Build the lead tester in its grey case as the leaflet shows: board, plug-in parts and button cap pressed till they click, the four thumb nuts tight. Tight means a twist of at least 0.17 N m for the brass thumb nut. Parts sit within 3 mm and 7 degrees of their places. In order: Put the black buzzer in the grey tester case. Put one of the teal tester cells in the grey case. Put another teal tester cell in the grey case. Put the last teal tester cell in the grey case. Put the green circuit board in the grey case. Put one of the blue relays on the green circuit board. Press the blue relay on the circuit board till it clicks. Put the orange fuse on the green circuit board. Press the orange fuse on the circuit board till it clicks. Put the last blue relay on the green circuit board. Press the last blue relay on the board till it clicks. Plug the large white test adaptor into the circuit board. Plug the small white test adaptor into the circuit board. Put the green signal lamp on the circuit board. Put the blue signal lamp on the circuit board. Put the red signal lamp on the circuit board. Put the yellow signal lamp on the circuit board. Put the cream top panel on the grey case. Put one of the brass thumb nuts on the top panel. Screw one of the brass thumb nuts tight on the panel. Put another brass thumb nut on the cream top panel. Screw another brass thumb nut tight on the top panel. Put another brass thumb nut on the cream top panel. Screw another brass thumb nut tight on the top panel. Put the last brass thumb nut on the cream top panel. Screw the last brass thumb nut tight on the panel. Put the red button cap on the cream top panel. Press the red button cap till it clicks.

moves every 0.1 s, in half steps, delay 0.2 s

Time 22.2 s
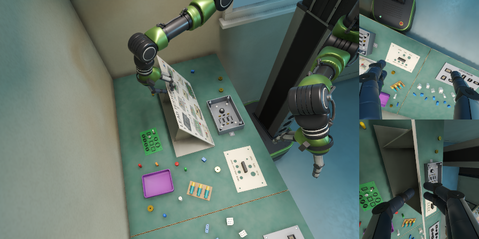C559 R471670391548586514583450522014t500484646i512516647m488514647e525603443 L579667311500600500556500417126t500575645i512426647m488426647e623629391

Rt500505500i500494500m500499500
Rt500505500i500494500m500499499
Rt500505500i500499500
Rt500502499i500497499m500496499
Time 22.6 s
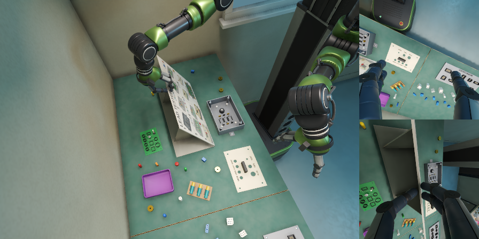C559 R472670391548586514583450522004t500490646i512510647m488511648e525603443 L579667311500600500556500417126t500575645i512426647m488426647e623629391

R501500503t500505497i500494497m500492498
Rt500510494i500489495m500488495
Rt500513493i500487494m500486494
hold
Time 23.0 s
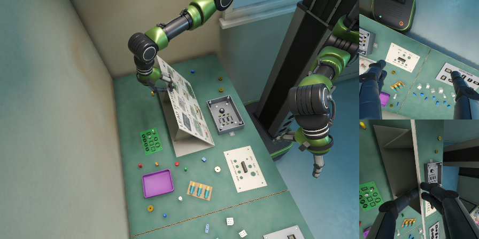C559 R472670391549586514583450522000t500493645i512509647m488509647e525603443 L579667311500600500556500417126t500575645i512426647m488426647e623629391

hold
R499498509
R496498519
R493498535
R490498550
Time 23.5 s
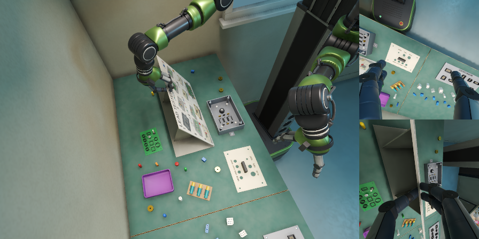C559 R471670392549586514583450522000t500493644i512508646m488508646e525603444 L579668311500600500556500417126t500575645i512426647m488426647e623629391

R487498562
R484498567
R484500567
R485500561
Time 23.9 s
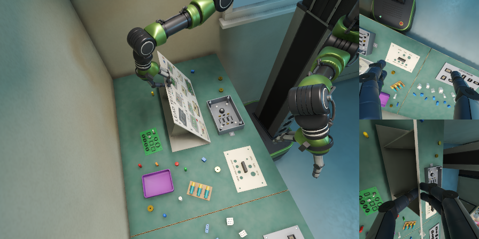C559 R469670401548586513584450522000t500493644i512508646m488507646e526607449 L579667311500600500556500417126t500575645i512426647m488426647e623629392

R490500550
R493498535
R497498521
hold
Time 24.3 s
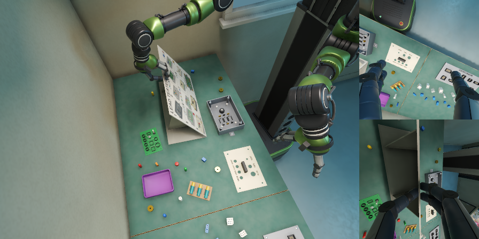C559 R467670409549586513583450522000t500493644i512508646m488507646e526610454 L579667311500600500556500417126t500575645i512426647m488426647e623629391

hold
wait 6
Rt500507497i500494498m500495498
Rt500501500i500499500m500499500
Rt500499500i500501500m500501500
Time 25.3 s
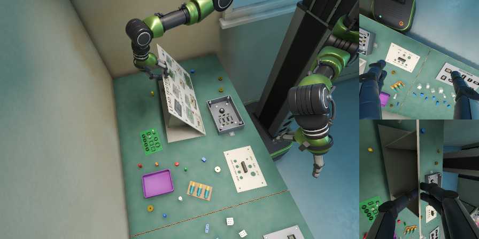C559 R466670411549586513583450522000t500491645i512510647m488508647e527610454 L579667311500600500556500417126t500575645i512426647m488426647e623629391

Rt500497500i500503500m500503500
Rt500496499i500504499m500504499
Rt500492500i500508500m500509500
Rt500490501i500509500m500510501
Rm500508501
hold
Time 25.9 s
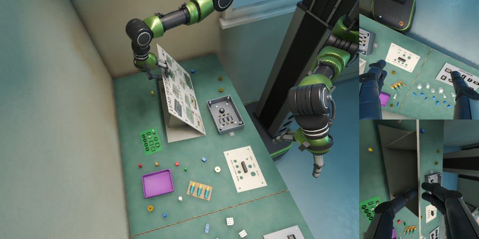C559 R466670411549586514583450522015t500484645i512517647m488516646e527610454 L579667311500600500556500417126t500575645i512426647m488426647e623629391

Rt500498500m500502500
R496486500
R481462496
R469440494
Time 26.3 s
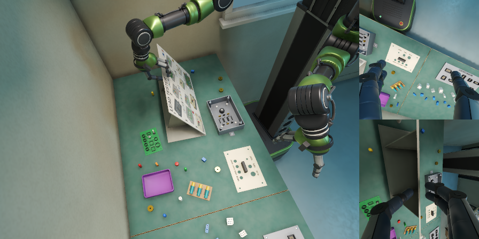C559 R466670410549586514583450522023t500479645i512520647m488520647e526610454 L579667311500600500556500417126t500575645i512426647m488426647e623629391

R461428491
R467438493
hold
R496484500
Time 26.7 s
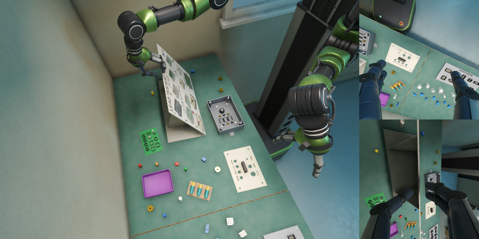C559 R460659409548586513583450522024t500479645i512520647m488520647e521605452 L579667311500600500556500417126t500575645i512426647m488426647e623629391

hold
hold
hold
R522496501509516505500t500502499i500498499m500498499 Lt500491500i500509500m500509500
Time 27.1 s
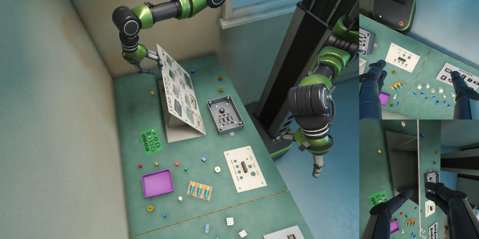C559 R459657409548586513583450522024t500479645i512520647m488520647e520604451 L579667311500600500556500417126t500575645i512426647m488426647e623629392

R547494499517536510500t500506498i500495498m500495498 Lt500488500i500512500m500512500
R575492498532566516500t500502500i500498500m500498500 Lt500489500i500511500m500511500
R594490497540586523500t500505499i500496499m500496499 Lt500489499i500511499m500511499
R601490497535596535500t500508497i500493498m500493498 Lt500489500i500511500m500511500
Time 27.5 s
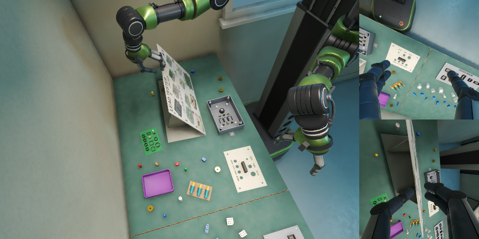C559 R465657408547588512588453503017t500483644i512517646m488517646e526608451 L579667311500600500556500417110t500564646i512437647m488437647e623629391

R603490498526594547500t500498501i500501501m500501501 Lt500489500i500511500m500511500
R602490499503586562500 Lt500488500i500512500m500512500
R603490502480580574500 Lt500489500i500512500m500512500
R604492505458578573500 Lt500489500i500512500m500512500
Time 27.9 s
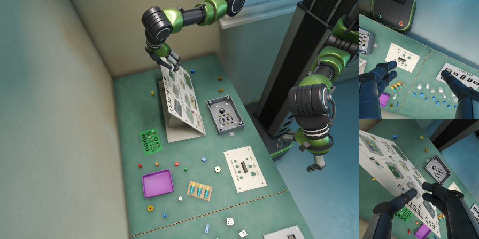C559 R482656407528596505583479448015t500484644i512516646m488516646e542618454 L579668311500600500556500417083t500551646i512451647m488451647e623629391

R599492509441580561500 Lt500498500i500501500m500501500
R586492511429584538500m500501500 Lt500495500i500503500m500503500
R571494513423586517500 Li500503500m500503500
R558496515421590496500 Lt500495500i500505500m500505500
